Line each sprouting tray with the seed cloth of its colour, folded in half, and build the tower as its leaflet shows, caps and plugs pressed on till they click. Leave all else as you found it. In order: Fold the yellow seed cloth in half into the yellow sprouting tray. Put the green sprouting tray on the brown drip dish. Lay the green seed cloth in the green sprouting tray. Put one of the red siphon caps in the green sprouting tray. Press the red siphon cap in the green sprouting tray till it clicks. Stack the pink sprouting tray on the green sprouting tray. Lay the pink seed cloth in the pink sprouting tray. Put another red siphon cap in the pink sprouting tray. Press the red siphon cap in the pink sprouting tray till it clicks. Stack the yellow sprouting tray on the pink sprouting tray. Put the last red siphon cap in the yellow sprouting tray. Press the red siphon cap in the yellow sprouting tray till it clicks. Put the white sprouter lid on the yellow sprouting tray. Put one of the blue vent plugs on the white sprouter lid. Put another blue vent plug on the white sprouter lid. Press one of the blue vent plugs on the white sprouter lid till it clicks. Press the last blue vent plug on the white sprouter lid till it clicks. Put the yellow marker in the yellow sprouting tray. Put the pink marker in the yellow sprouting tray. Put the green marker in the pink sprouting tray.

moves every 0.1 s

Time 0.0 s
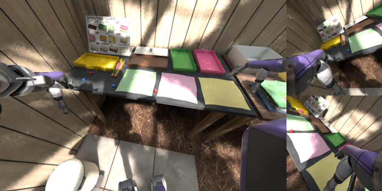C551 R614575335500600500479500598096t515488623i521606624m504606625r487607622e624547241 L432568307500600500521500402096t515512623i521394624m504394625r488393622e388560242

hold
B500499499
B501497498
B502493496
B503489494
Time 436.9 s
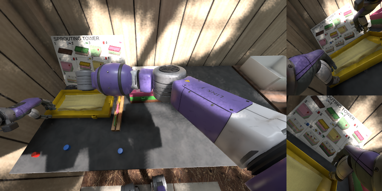C551 R445603353505598522494479598022t515528624i521565625m504566625r488566621e518551306 L387602309504598521507521402024t515473625i521434625m504434626r488433622e376530208

R499510498509500498500 L499510499510500498500
R500508499507500498500 L500507499507500498500
R500506500505500498500e498509495 L499506499505500499500
R500506499505500499500e498511494 L499506500505500499500
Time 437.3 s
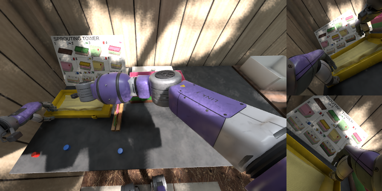C551 R444606353508594532493468594022t515528624i521565625m504566625r488566621e517554304 L387606309507594532507532406024t515473625i521434625m504434626r488433622e376531207

R500505499504500499500e499508495 L501505500504500499500
hold
R500501500
hold
hold
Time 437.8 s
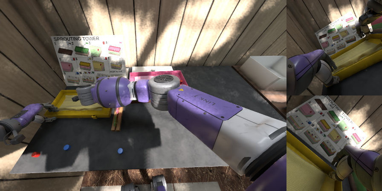C551 R444607353509593536492465593022t515528624i521565625m504566625r488566621e516556303 L387607309508593536508535407024t515473625i521434625m504434626r488433622e376531208

R500501500 L500501499
R500504500 L500503499
R500505500 L500505500
R500506500 L500506500501501499500
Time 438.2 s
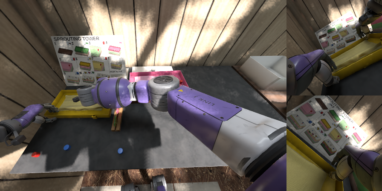C551 R444609353509593536492465593022t515528624i521565625m504566625r488566621e516557303 L387608309508593536508535407024t515473625i521434625m504434626r488433622e376532208

R500506500501500501500 L500506500
R500505500e501509497 L501506500
R500505500e501510496 L501505500
R500505500e500507496 L500505500
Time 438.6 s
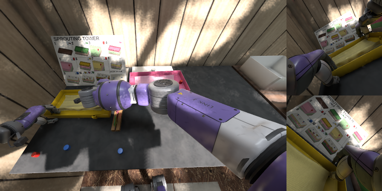C551 R444611353508593536493464593022t515528624i521565625m504566625r488566621e516560301 L387611309509593536507536407024t515473625i521434625m504434626r488433622e376532209

hold
R501503500
hold
R501503501
Rt501502501i500495500m500495500r500496500 Lt500495500i500503500m500505500r500504500
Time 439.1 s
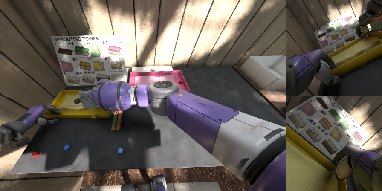C551 R444611353507593536493464593020t515530624i521565625m504566625r488566621e516561301 L387612309509593536507536407024t515473625i521434625m504434626r488433622e376533210

Rt500503501r500495500 Lt500494500i500504500m500506500r500505500
Ri500494500m500495500 Li500504500m500506500
Rt500504500i500494500m500494500r500495500 Lt500495500i500504501m500506500r500505500
Rt500504500i500494500m500495500r500495500 Lt500495500i500504501m500506500r499505500
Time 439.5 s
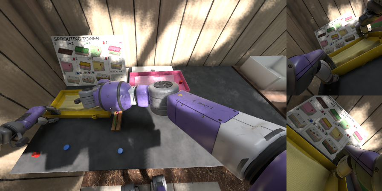C551 R444611353508593536493464593010t515534624i521559626m504560626r488561621e516561301 L387612309509593536507536407012t515467625i521438625m504441626r488438622e376533209

Rt500504500i500494500m500494500r500495500 Lt500495500i500505500m500506500r500505500
Rt500502500i500494500m500494500r500495500 Lt500495500i500508500m500506500r500505500
Rt500498500m500494500r500495500 Lt500500499i500507499m500505499r500505500
Rt501511496i499493497m500498498r500493500 Li500507499r500505500
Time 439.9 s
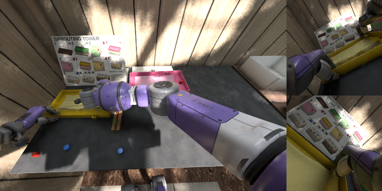C551 R444612353508593536493464593002t515537625i521554627m504553626r488555622e516561301 L387612309509593536507536407003t515463625i521444626m504447626r488444622e376533209

Rt503525489i498485492m501496496 Lt501487496i500506497m501504498r500508500
Rt505537481i498480489m501493495r501493498 Lt503472489i499512494m501507496r500506500
Rr501493496 Lt505461480i499517490m501510494r501506497
Rt505533482r501491496 Li499518490r502509496
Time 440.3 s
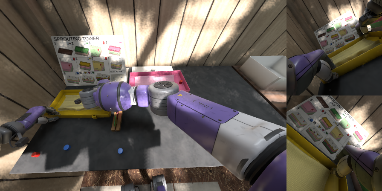C551 R444612353508593536493464593000t515540623i520552625m504553624r487553623e516561301 L387612309509593536507536407000t515461624i521448625m504448626r487447624e376533209

Rt505532483m500491495 Lt505464481m501511494r502510495
Lt505466482r501509496
hold
Rm501492496r503490495 Lr502510495
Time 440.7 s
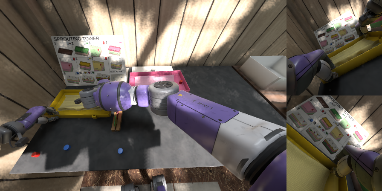C551 R444612353508593536492464593000t515540623i521552625m503552624r486552623e516561301 L387612309509593536507536407000t515460624i519448624m506448625r486447623e376533209

R500499500 L500498500
R500496500 L500496500
R500494500 L500494499
R500493499 L500493499
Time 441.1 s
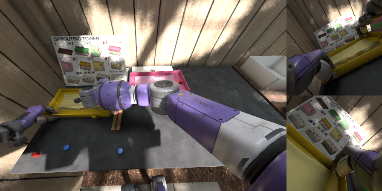C551 R444610353508593536492464593000t515540623i521552625m504552624r488552623e517560301 L387611309509593536507536407000t515460624i519448624m506448625r487447623e376532209

R500492499 L500491500
R500490500 L500489501
R500487500 L500487500
R500486500 L499486500500499500500
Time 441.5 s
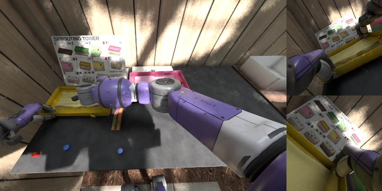C551 R444605353507593536492464593000t515540623i521552625m504552624r488552623e517559302 L387605309508593536507536407000t515461624i519448624m506448625r487447623e377531207

R500487500 L500486500
R500488500 L500487500
R500489500 L500489500
L500493500
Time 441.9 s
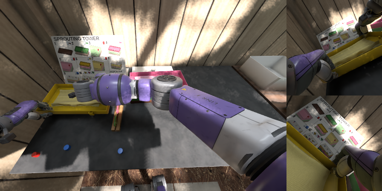C551 R444601353507593536492464593000t515540623i521552625m504552624r488552623e518557304 L387601309508593536507536407000t515461624i519448624m506448625r487447623e377529205

Rt503532483m501493496r501490494
hold
hold
R504492501 L504492502
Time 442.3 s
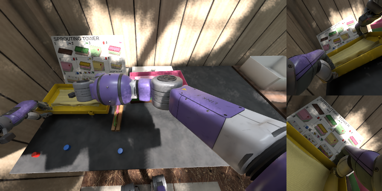C551 R444600353507593536492464593000t515540623i521552625m505552624r487552622e518557304 L387600309508593536507536407000t515461624i519448624m506448625r487447623e377529205

R509485503e508491508 L508484503t506466482i500517492m499512494r502511494
R510482503500501500500 L510481503
R510483503 L509482503
R509483503500501499500 L509482504i497515493m500511494r501510495
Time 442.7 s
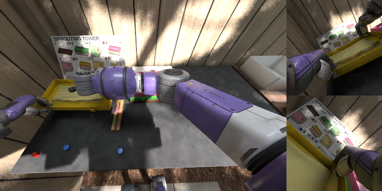C551 R449593355507593536493464593000t515540623i521552625m505553624r487552622e522553307 L391593311508593536507536407000t516461624i523449624m505448626r488447622e377527203

R511483504 L510483504500499499500
R516486505 L517486505t505465481i495513493m500510494
R523490506 L523489506i492511494m499510494
R526492507e526495508 L526490507i494514493m499511494r501510494
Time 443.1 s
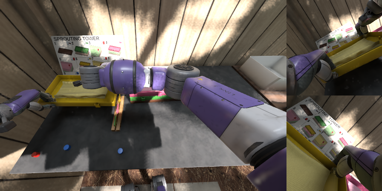C551 R457587357508593536493464593000t515540623i521552625m505553624r487552622e529551310 L400587313509593536507535407000t515460624i520448624m504448626r487447622e377527204

R526492507m500493497r502489494 L526491507501499500500i500517492m500511494
R526492507500500499500 L525492506t507466482i499516492m502509495r502511494
R526492507 L526491506
R527492508 L527491506i501517492
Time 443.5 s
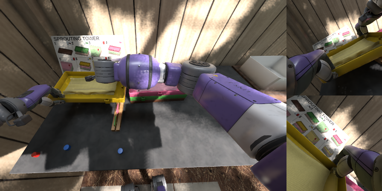C551 R468584360508593536492464593000t515540623i521552625m505552625r487552622e541549312 L411584316509593536507536407000t514461624i517448624m504448626r487447622e376530209

R526492507500500500500e526494503 L526491506500498500500i502518491m501510494r502510494
R526492507e526493502 L526491506e499505518
R526493507e526494501 L527491506t506466482i500517492m500511494
R528496507t503531484m500494497r502488493 L528495507i499515492r501509495
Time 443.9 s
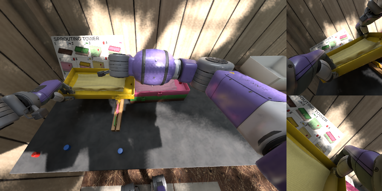C551 R479581363507593536492465593000t515540623i521552625m505552625r487552622e552547313 L423581318508593536509536407000t516461624i522449624m505448625r488447621e376533217

R531498508500500499500 L532499507
R533500509 L533499508
R533500509 L533500507500498500500i501517492m501510495r502510495
R533500508e531496494 L533500507
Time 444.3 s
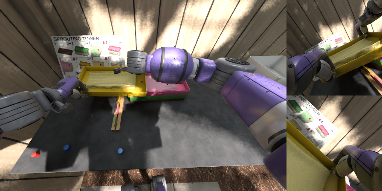C551 R493580367508593536491465593000t515540623i521552625m505552625r486552622e565547312 L437581322508593536509535407000t515460624i520448624m505448625r487446621e378539230

R533500508e530494493 L533499507e510513535
R533500508500500500500i498482491r503487493e530495491 L533499508t505466482i498515493m500511494e512511535
R533500509e529496490 L534499508e515512536
R532501508e527497489 L533500507e517513535
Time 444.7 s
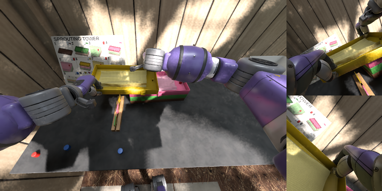C551 R506581370507593536490465593000t515540623i521552625m505552625r486552622e578545308 L450581325508593536509535407000t516461624i523449625m506448625r487447621e383545245

R532500508e526496489 L533500507e520512535
R532499508t503531484r504486492 L533499507501498499500i497514493m499512493e522512534
R533499509501500499500 L534499507e524511533
R533500508 L534500507500499500500
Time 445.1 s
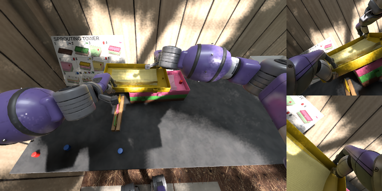C551 R522581374507593536489464593000t515540623i521552625m505552625r486552622e589543303 L466581328508593537511536407000t516461624i527449624m503448625r487447621e392550260

R533500508 L533499508i493512494m502509495
R533500508 L533500508m502508496
R533500508 L533499507e529506526
R533500508 L533499507i498516492m501511494r502511494e530504525
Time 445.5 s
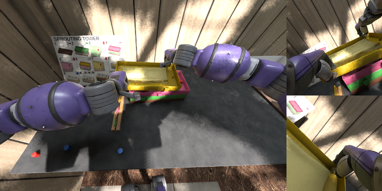C551 R536581378507593536489464593000t515540623i521552625m505552625r486551622e598541296 L481581332507593536510535407000t515460624i520448625m503447626r487446622e405553272

R532500508500500500500 L533499507e531504523
R533500509 L533500507500498500500e532505521
R530499508 L530499507t507467483i501517492r501510495e530503518
R519499505t502531484r504485491 L519499504
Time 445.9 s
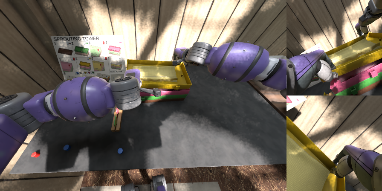C551 R549581381507593536489465593000t515540623i521552625m505552625r486551622e605539291 L494581335507593536511535407000t515460624i520448625m505448626r488446621e418555281

R506500501 L506500501
hold
Lt505467482i498515492m500512493
R500500500
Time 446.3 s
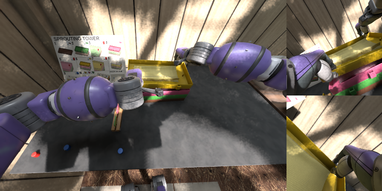C551 R550581381507593536489465593000t515540623i521552625m505552625r487551622e605539290 L495581335507593536511535407000t515460624i519448624m504448626r487446621e420555282

L501500500500499499500
R501501501498501498500 L500501500498499498500i501517492m502510495r502511494
R500503501497500497500 L500502501497499497500
R500503501497500496500 L499503501497499496500
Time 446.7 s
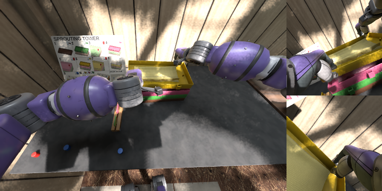C551 R550582382509594533487468594000t515540623i521552625m505552625r487551621e605538291 L495582335510594533512532406000t515460624i523449624m504448626r487447621e420555282

R500503501496501496500 L500503501496499496500t505467483i498514493m501511494r502510495
R499502501496501497500 L500502501496499497500
R499503501496500497500 L500502500497499497500
R500504500496500497500 L501502500497499497500i494512494m500512493r501509495
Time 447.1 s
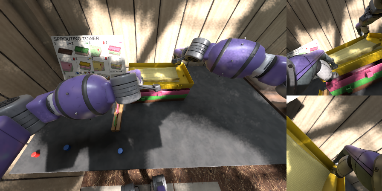C551 R550583382514595527486475596000t515540623i521552625m505552625r487551621e603538293 L495583335514595528514526405000t516461624i526449624m505448626r489447621e419556281

R500502500498501497500 L501502500497499497500
R500501500499501498500 Lt505466482i494513493m499513492
Li497515493m498514492
R500499500 Lm498515491r501509495
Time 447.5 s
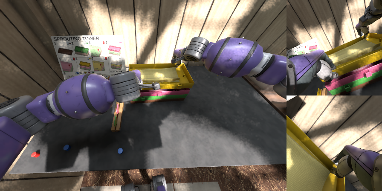C551 R550584382516595525485477596000t515540623i521552625m505552625r487551621e602538294 L496584335516595526515524404000t515460624i519449624m507448625r489446621e419557281

hold
Lt507467483i501516492m499513492
Lm502509495r500508496
R501502500 L499502501
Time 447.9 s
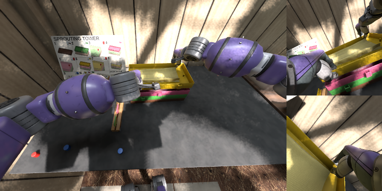C551 R550584382516595526485477596000t515540623i521552625m505552625r487551621e602538294 L496584335516595526515524404000t515460624i521449624m505448625r489446621e419557281

R500505500500501499500 L499504501499499500500i498514493m500512493
R500506501499501499500 L499505500
R500505501 L500504500499500499500
R500504500 L499503500i502517492m502511494r501509495
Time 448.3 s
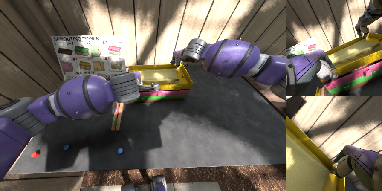C551 R550586382516596524485478596000t515540623i521552625m505552625r487551621e601539294 L496586335517595525515522404000t514460624i517448624m503448625r488446621e418558280

L499501500
R501500500
Lm500513492
hold
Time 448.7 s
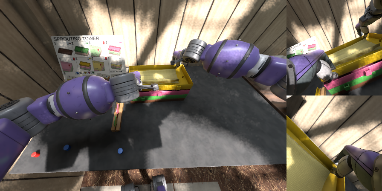C551 R550586382516596525485478596000t515540623i521552625m505552625r487551621e601539294 L495586335517595525515522404000t514460624i518449624m505448625r487446620e418558280

Rt502530485m499495498r503486491
R500500500 Lm500512493r501508496
R500501500 L500501499
R500502500m501497498r501489493 L499502500m502510495
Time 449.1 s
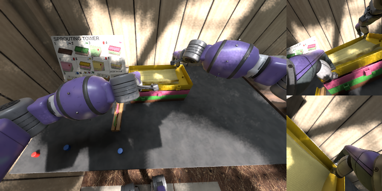C551 R550587382516596524486478596000t515540623i521552625m503552625r489551621e601539294 L496587335517595524514522404000t513460624i518449624m501448625r487446620e418558280

R501502500 L499502500m503507497r502508496
R501502500r500490494 L499502500m503508496
R500502501 Lm502511494
R500502501m500495498r500490494 L500501500
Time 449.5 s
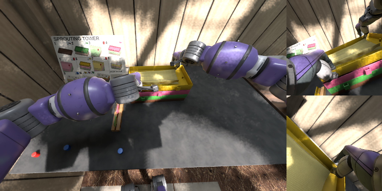C551 R550588382516596524486478596000t515540623i521552625m504553625r488552621e601540294 L495587335517595524515522404000t514460624i518448624m504448626r488446620e418559279

R500502500 L500502500
R500502500r502489493 L500502499m500514492r501507496
R500502500500500499500 L500502500
R501503500 L500502500
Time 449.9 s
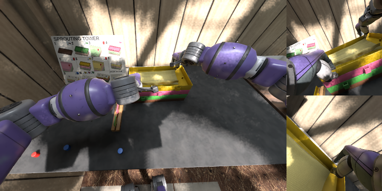C551 R550589382517596524485478596000t515540623i521552625m504552625r489552620e601540295 L495589335517595525515522404000t514460624i518449624m505448625r489446620e418559279

R500502500r500490494 L500501500
R500502500 L500502500r500506497
hold
Rr502489493
R500500500 L500500500
hold
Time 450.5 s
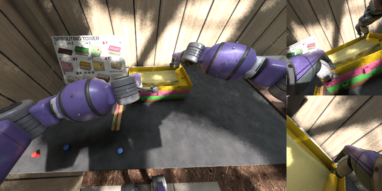C551 R550589382517596524485478596000t514540623i521552625m504552625r487552620e600540295 L495589335517595525515522404000t514460624i518449624m505448626r488446620e418560279

hold
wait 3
R501500501500500500500t501517493i499490496m500497499r502494497 L500500500500500500500t504480492i502511495m500508495r500503498
Rt500502500i500499500m500499500r500499500 Lt500498500i500501500m500501500r500501500
Rt500499500i500501500m500501500r500501500 Lt500501500i499499500m500499500r500499500
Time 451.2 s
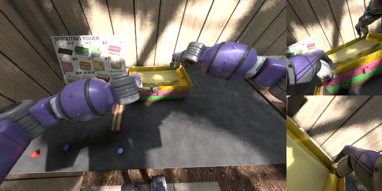C551 R550589382516596524485478596000t515539624i520553625m504553625r487553621e601540295 L495588335517595524514522404000t515462624i519448625m505447626r488445620e418560279

Rt500499500i500501500m500502500r499502500 Lt500501500i498499500m500498500r500498500
Rt500499499i500502499m500503499r500502499 Lt500501499i499498499m500498499r500498500
R500501500t500498500i500503500m500503500r500503500 Lt500502500i500498500m500498500r500497500
Rt500492500i500510500m500509500r500509500 Lt500508500i500492500m500491500r500492501
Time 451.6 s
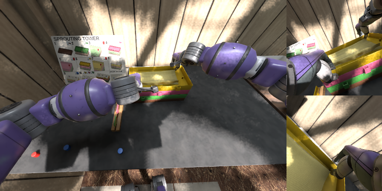C551 R550589382517596524485478596004t515537623i521556625m504556625r487555620e601540295 L495589335517595524515522404004t514464624i518445624m505444626r488442621e418560279

Rt500489500m500509500r500509501 Lt500512500i501488501m500488500r500488501
Rt500488501r500507501 Lt501509500m499490500r500491501
Rt500489501r501504501 Li501493501r500496500
Li502497500m499498500
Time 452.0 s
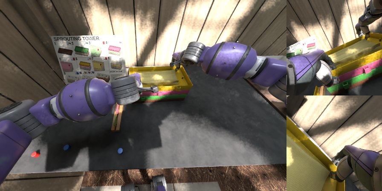C551 R550588382517596524485478596020t514529623i520564625m504564625r487564621e601540295 L495589335517595524515522404025t515474624i519434625m504433626r488432621e418560279

Rt501492501 Li502499500
Rt501493502
hold
Rt502495502
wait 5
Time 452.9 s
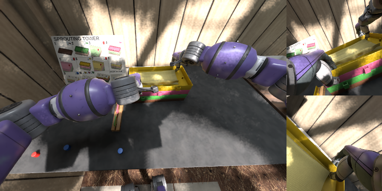C551 R550588382517596524485478596022t514527624i520564625m504564625r488565621e601540295 L495589335517595524515522404026t515474624i521433625m504433626r488433621e418560279

R500500499 L500497501
R500497499t503496502 L500494501
R500495499 L500492500
R500494500t501501500 L500492500
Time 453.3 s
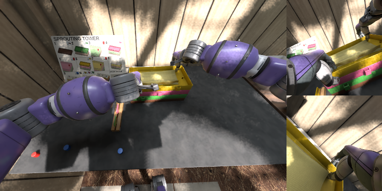C551 R550587382517596524485478596026t517523626i520564625m504564625r488565621e601539294 L495586335517595524515522404026t515474624i521433625m504433626r488433621e418559280

R500493500t499505499 L500492500
R500493499t498506498 L500493500
R502490498502499502500t498504499 L499491498502500502500
R504488498505498504500 L497488497505501504500
